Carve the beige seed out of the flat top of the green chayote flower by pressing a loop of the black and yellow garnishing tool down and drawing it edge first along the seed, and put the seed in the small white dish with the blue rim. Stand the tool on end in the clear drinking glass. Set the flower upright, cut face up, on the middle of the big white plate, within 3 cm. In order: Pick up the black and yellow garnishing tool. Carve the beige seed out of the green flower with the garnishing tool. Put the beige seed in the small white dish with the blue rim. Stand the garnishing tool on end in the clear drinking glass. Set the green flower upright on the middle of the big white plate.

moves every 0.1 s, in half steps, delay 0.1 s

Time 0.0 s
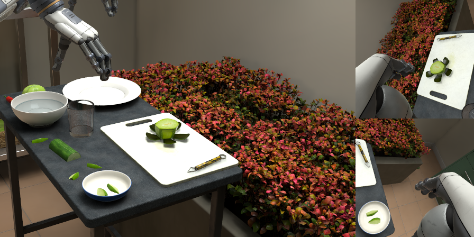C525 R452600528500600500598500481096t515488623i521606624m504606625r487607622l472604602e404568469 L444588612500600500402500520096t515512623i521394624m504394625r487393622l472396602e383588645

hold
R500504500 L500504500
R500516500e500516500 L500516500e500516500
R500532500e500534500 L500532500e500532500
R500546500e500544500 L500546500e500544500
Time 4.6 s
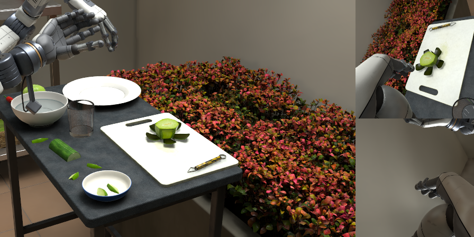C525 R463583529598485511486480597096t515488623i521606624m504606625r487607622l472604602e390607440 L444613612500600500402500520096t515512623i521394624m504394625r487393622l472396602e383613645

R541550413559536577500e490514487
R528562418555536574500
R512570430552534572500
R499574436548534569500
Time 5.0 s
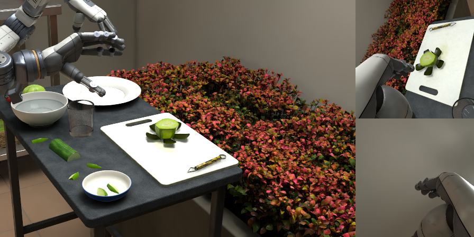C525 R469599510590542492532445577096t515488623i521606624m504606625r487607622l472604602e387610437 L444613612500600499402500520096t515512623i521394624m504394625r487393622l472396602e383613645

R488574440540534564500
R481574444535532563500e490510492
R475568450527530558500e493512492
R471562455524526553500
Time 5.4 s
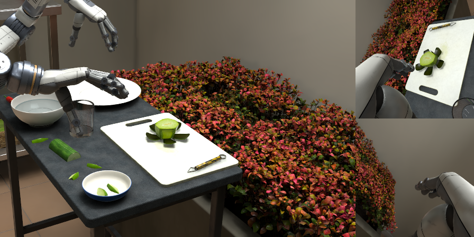C525 R464616498558581491573453550096t515488623i521606624m504606625r487607622l472604602e385612435 L444613612500600499402500520096t515512623i521394624m504394625r487393622l472396602e383613645

R468554461521524548500
R466546469517520544500
R464538475513518538500
R465530481512514532500
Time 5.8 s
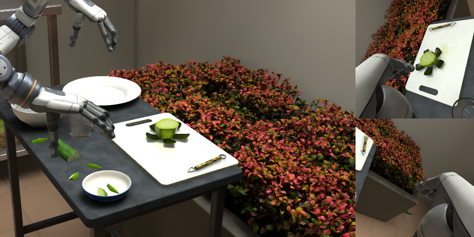C525 R457626491531595496590472533096t515488623i521606624m504606625r487607622l472604602e383612433 L444613612500600500402500520096t515512623i521394624m504394625r487393622l472396602e383613645

R470524485509512527500
R478516490506508522500
R482510492505506516500
R488506495503504510500
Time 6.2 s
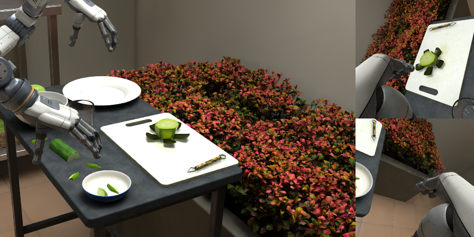C525 R450631488511599502597489524096t515488623i521606624m504606625r487607622l472604602e381613432 L444613612500600499402500520096t515512623i521394624m504394625r487393622l472396602e383613645

R495504499
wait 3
Lm500502500
Li498500500m500519499r500511501l500502501
Li496500500m500544485r500542494l502524507
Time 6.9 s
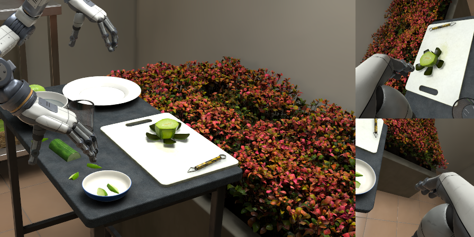C525 R449632488509600502597491523096t515488623i521606624m504606625r487607622l472604602e381613432 L444613612500600500402500520096t515512623i521394624m504395625r487393622l472396602e383613645

Li495500500m502556462r502564467l506554496
Lm502543456r503553448l507562468
Li498500500m502519467r502525453l504539454
Lr501504475l501512464
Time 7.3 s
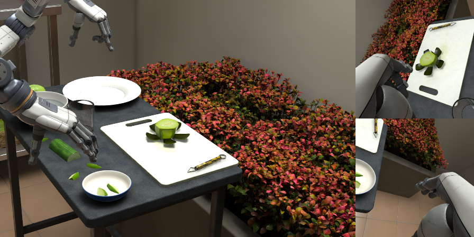C525 R449632488509600502597491523096t515488623i521606624m504606625r487607622l472604602e381613432 L444613612500600500402500520072t515512623i516396624m506455586r490460582l478458588e383613645

Lm500501494l501500485
Lm500500496r500499497l501500497
Lr500500498l501500498
L502500503497498499500l500499497
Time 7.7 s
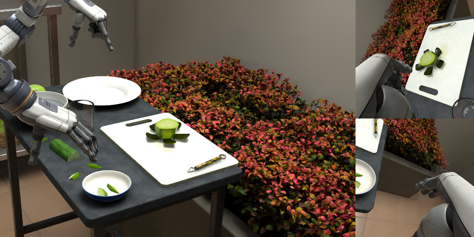C525 R449632488509600502597491523096t515488623i521606624m504606625r487607622l472604602e381613432 L444613612500600500402500520072t515512623i516395624m506456576r490460567l479461563e383613645

L505500509495498499500l500500498
L507502517493496500500l500500498
L511504522490492499500
L514504527489490497500
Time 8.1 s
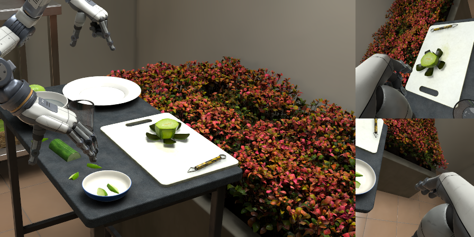C525 R449632488509600502597491523096t515488623i521606624m504606625r487607622l472604602e381613432 L445613614501600495402502518072t515512623i516395624m506456575r490460566l478461560e382616645

L518506534485490498500
L521512536482490497500
L523516540480488498500
Re500500500 L527520542479488496500e504532500
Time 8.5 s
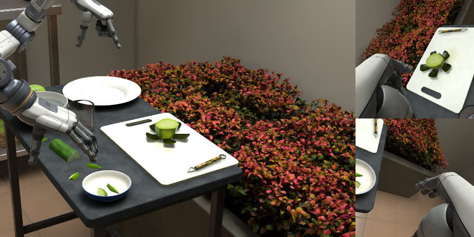C525 R449632488509600502597491523096t515488623i521606624m504606625r487607622l472604602e381613432 L449615621504598483401506509072t515512623i516395624m506456575r490460566l478461560e382621646

L533526541477488497500e511536498
L539532538476488498500e518540494
L544546532472490500500e523542491
L557560522470494501500e530550484
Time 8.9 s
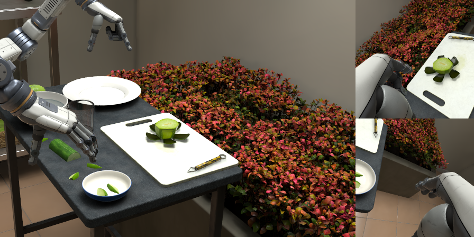C525 R449632488509600502597491523096t515488623i521606624m504606625r487607622l472604602e381613432 L457621629508593465400508499072t515512623i516395624m506456575r490460566l478461560e385629645

L569574506472498503500e539548479
L576582487473500502500e545548474
L580582471474502504500e552542467
L584580453480506505500
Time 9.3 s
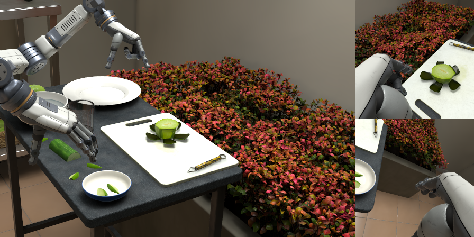C525 R449632488509600502597491523096t515488623i521606624m504606625r487607622l472604602e381613432 L472637629506583445400505496072t515512623i516395624m506456575r490460566l478461560e396639639

L587576435484508505500
L588570418490510503500e564516448
L584560406497512502500e561504445
L581550397503512501500e565494441
